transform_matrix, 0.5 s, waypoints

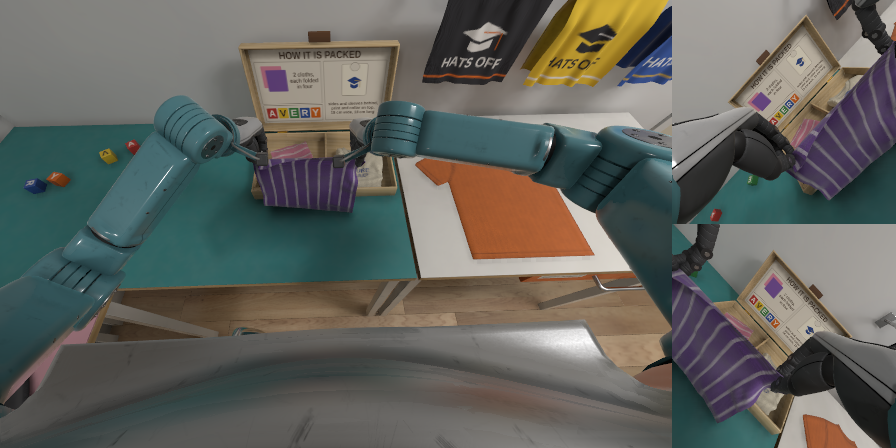R 520 -72 987, 11 2 -99, 99 13 11, 0, tips 15 41 126, 22 51 126, 5 52 127. L 522 149 995, 10 -1 -99, -98 14 -10, 0, tips 15 -43 122, 20 -56 125, 4 -54 123. Base. Head -3 61. Camera 111 -3 1420, 49 -2 -87, -4 -100 0
right matrix: -0.133 0.985 0.109 0.520 0.991 0.132 0.018 -0.072 0.003 0.111 -0.994 0.987; gripper: 0.000; thumb: 0.015 0.041 0.126; index: 0.022 0.051 0.126; middle: 0.005 0.052 0.127
left matrix: -0.145 -0.984 0.102 0.522 -0.989 0.145 -0.013 0.149 -0.002 -0.102 -0.995 0.995; gripper: 0.000; thumb: 0.015 -0.043 0.122; index: 0.020 -0.056 0.125; middle: 0.004 -0.054 0.123
base: 0.000 0.000 0.000
head: -0.045 1.062

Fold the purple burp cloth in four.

right matrix: -0.138 0.988 0.071 0.482 0.990 0.137 0.019 -0.072 0.009 0.073 -0.997 0.953; thumb: 0.017 0.063 0.118; index: 0.020 0.036 0.120; middle: 0.005 0.044 0.123
left matrix: -0.184 -0.978 0.097 0.482 -0.983 0.184 -0.015 0.149 -0.003 -0.098 -0.995 0.959; thumb: 0.017 -0.053 0.118; index: 0.020 -0.047 0.121; middle: 0.004 -0.053 0.123
head: -0.033 1.057
